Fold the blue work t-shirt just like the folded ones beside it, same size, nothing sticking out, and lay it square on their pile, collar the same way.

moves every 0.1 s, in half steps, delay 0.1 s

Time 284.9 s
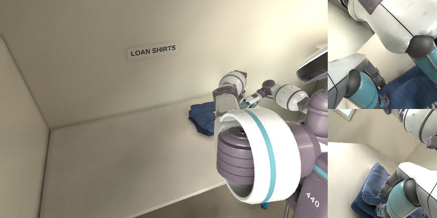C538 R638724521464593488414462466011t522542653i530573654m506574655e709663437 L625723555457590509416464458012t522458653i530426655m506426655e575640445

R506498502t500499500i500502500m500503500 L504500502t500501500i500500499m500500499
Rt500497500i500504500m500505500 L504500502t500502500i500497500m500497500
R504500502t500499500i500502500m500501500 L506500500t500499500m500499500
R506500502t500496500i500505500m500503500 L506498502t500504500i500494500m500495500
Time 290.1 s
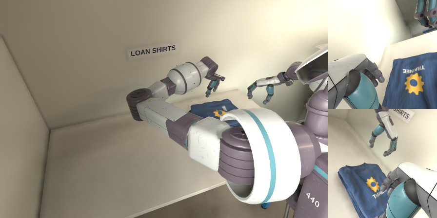C538 R642676498493600498422496563066t521515653i530601655m506601655e753632411 L572676520491599506445500416066t521485653i530399655m506399655e476631424

R490494478500528498500 L457502455498480498500
R488494478500528498500 L459502453498480498500
R486496480498528498500 L461500453498478496500
R484494482498526498500 L463498453498480496500e463494463
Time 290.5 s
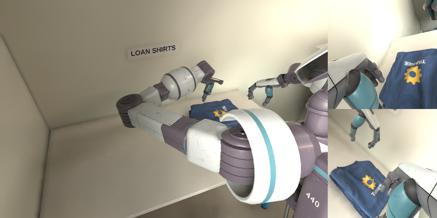C538 R640675493494600500438496578066t521515653i530601655m506601655e755632409 L563676510493600504459501409066t521485653i530399655m506399655e467633415

R484496482500526496500e492500512 L463500451496480498500
R486496482500526496500 L465500451498480498500
R486496482500524498500 L467500452498482498500
R484500482498524498500 L469502452498482498500
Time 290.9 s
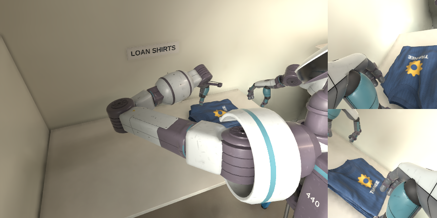C538 R637674489496600500455498589066t521515653i530601655m506601655e753632411 L556676500495600503474502404066t521485653i530399655m506399655e459632406

R484498484500524496500 L471498452498482498500
R484496486500522496500 L471500454498484498500
R484498486500520498500 L473502454498484498500
R484498486500520498500 L475500456498484498500
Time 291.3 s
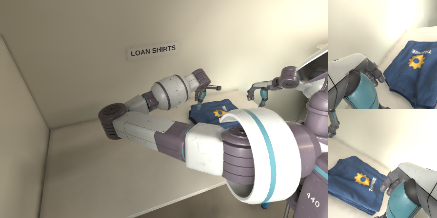C538 R633673486497600500471499596066t521515653i530601655m506601655e749635415 L549676489497600502486501401066t521485653i530399655m506399655e453632398

R486500486498520496500 L477500458498484498500
R486500488498518496500 L479500460498486498500
R486500490500516498500 L479500462498488500500
R488500490500516498500 L481500464498488500500e484490476
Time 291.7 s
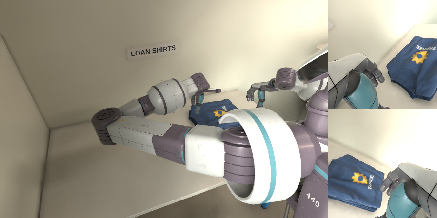C538 R630673483498600500485499599066t521515653i530601655m506601655e745638420 L545676480499600501498501400066t521485653i530399655m506399655e448632390

R490500490500514498500 L483500466498488498500e486490478
R488500490500514498500 L486500468498490498500e488494478
R490500492500512498500 L488500472498492500500e490496480
R494498496500506498500 L492500484500494500500
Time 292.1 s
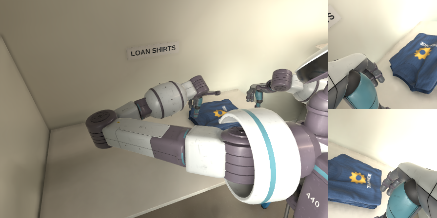C538 R628673481499600501496499600066t521515653i530601655m506601655e740641424 L541676473500600500506500400066t521485653i530399655m506399655e445630385

R498500498498502498500 L498502494
hold
hold
hold
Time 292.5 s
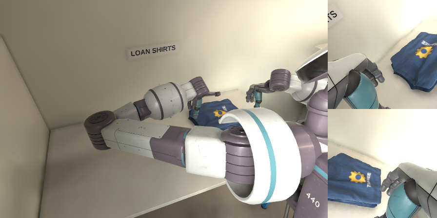C538 R627673481500600500498500600066t521515653i530601655m506601655e738641425 L541676472500600500508500400066t521485653i530399655m506399655e444630383

R500500500
L498500506500502500500t500499500i500501500m500501500
L494500518500508500500
L492500530500512500500t500498500
L491500538502512502500t500493500i500504500m500502500
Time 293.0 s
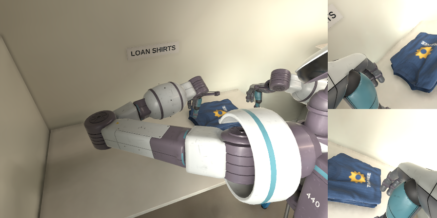C538 R628673481500600500498500600066t521515653i530601655m506601655e738641425 L540676473500600500505500400065t522485653i530400655m506399655e444630383

L491502540502514502500t500499500i500501500
L491502544502516500500t500497500i500502500
L491502546502516500500t500488498i500508499m500505499
L491502550502516500500t500499500i500501500m500501500
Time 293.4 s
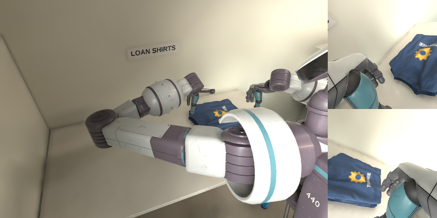C538 R628673481500600500498500600066t521515653i530601655m506601655e738641425 L538676482499600501495501400059t522481653i530402655m506401655e445630385

L493502552502518500500t500499500i500503500m500504500e506494516
L493502556504520502500t500498500i500502500m500501500e506492520
L493502558504522502500t501489498i500508499m500504499
L495504560504522500500t500501500i500501500m500502500
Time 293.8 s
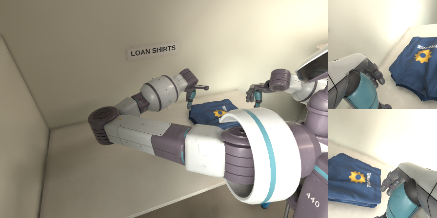C538 R627673481500600500498500600066t521515653i530601655m506601655e738642425 L536676494498600502481502402051t522477653i530406654m506405654e447629389

L497502562504522500500
L497506562502522502500t499507501
L497506562504524502500
L499506562504524500500
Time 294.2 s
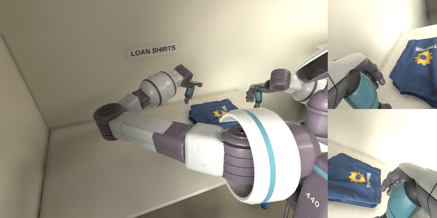C538 R627673481500600500498500600066t521515653i530601655m506601655e738642426 L535677507497600504464503407049t521477653i530408654m506407654e450630395

L501508562504522500500e525498536
L503508564504520502500
L505508564502520502500
L507516560502520502500
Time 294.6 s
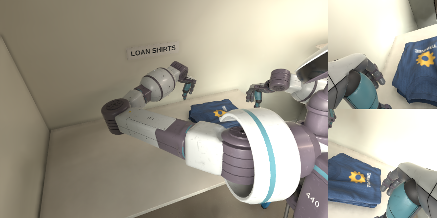C538 R627673481500600500498500600066t521515653i530601655m506601655e738641425 L536678521497600507449504414050t521477653i530407654m506407654e456630403

L507518560502518502500
L509520558502518502500
L513522556504518502500
L513522554504516502500
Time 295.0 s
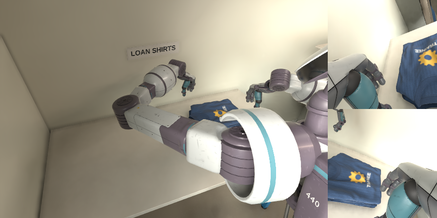C538 R628673481500600500498500600066t521515653i530601655m506601655e738642425 L537682534497600507437503423050t521477653i530407654m506407654e465632413

L515522550502516502500
L515522548502516502500
L515524546502514504500e545504537
L515524542502512504500e543502533
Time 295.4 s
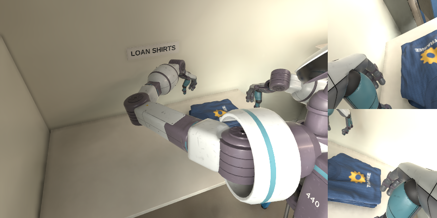C538 R628673481500600500498500600066t521515653i530601655m506601655e738642425 L540687545497600509427504431050t521477653i530407654m506407654e475635422

L515520538502512502500e544506531
L513518536502512502500e544508527
L512518532502510502500e540506525
L512520528502508502500e538506523
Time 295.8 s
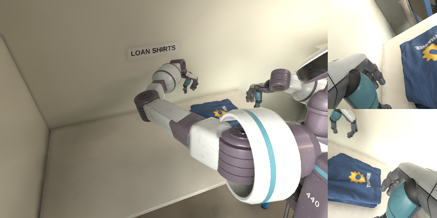C538 R628673481500600500498500600066t521515653i530601655m506601655e738642426 L543691553496599510421503439050t521477653i530407654m506407654e485636429

L508512522502506502500
L504502510502504500500
hold
hold
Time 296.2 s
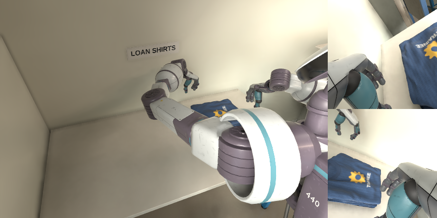C538 R628673481500600500498500600066t521515653i530601655m506601655e738641425 L545694558496599511418503443050t521477653i530407654m506407654e491637433

L498500500
L504506504
L512514508
L518522512
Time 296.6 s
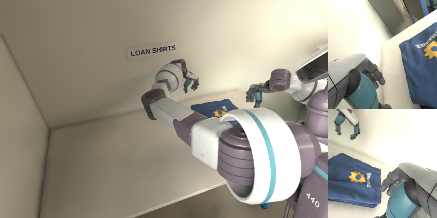C538 R627673481500600500498500600066t521515653i530601655m506601655e738642425 L545695558496599512418503443050t521477653i530407654m506407654e491637433

L522526514498502500500
L526532514
L526536516500502500500
L524542514500502500500
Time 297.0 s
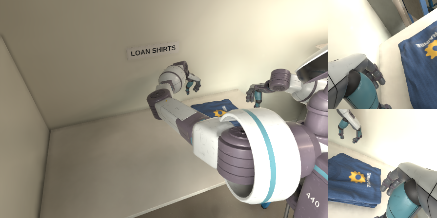C538 R628673481500600500498500600066t521515653i530601655m506601655e738642425 L550700561496599510418503443050t521477653i530407654m506407654e498639436

L522544512500502500500
L518546510
L514548508500502500500
L510548506
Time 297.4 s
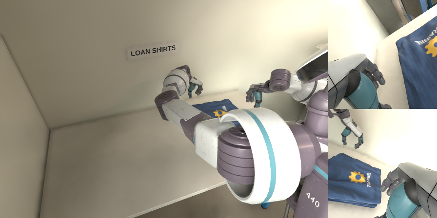C538 R628673481500600500498500600066t521515653i530601655m506601655e738642425 L555710563497599510417503445050t521477653i530407654m506407654e507643438

L510546504500500500500e530510508
L508546502e528508508
L504542502498500500500e528512506
L504540500e528516506
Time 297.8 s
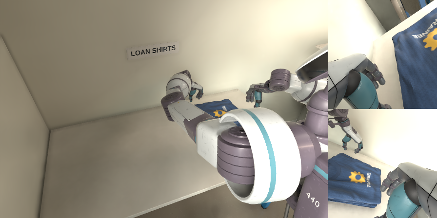C538 R628673481500600500498500600066t521515653i530601655m506601655e738641425 L557720564497600509416503445050t521477653i530407654m506407654e514646440

L504534502e524512504
L500518504e516504502
L500510500e508502500
Le500502498
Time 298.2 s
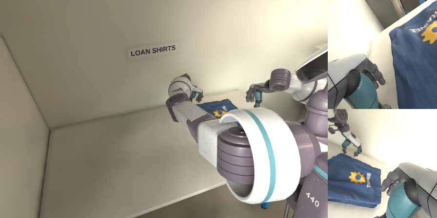C538 R628673481500600500498500600066t521515653i530601655m506601655e738642426 L557727565497600508416502445050t521477653i530407654m506407654e520648441

hold
hold
L500502498
L502500494
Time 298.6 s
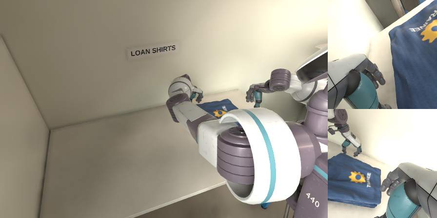C538 R627673481500600500498500600066t521515653i530601655m506601655e738642425 L557727564497600508416502445050t521477653i530407654m506407654e520649441

L504500492
L504500490
L504500488
L504500488
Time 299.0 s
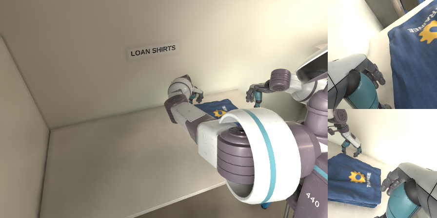C538 R628673481500600500498500600066t521515653i530601655m506601655e738642425 L558727563497600508416502445050t521477653i530407654m506407654e517650439

L504500488
L504502488
L504502490
L504500490
